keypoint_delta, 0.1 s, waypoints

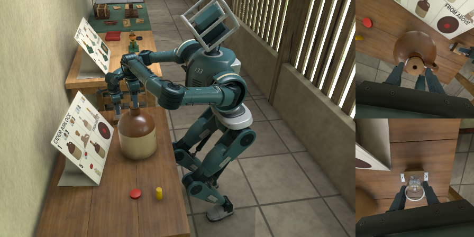R -360 924 1370, 1 100 0, -32 0 95, 41. L -210 712 1129, -1 100 0, -32 0 95, 55. Base. Camera 1006, 0 58 81, 100 1 0

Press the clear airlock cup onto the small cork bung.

R501499500495501508501501490 L499496500502500500502500500 B500500500
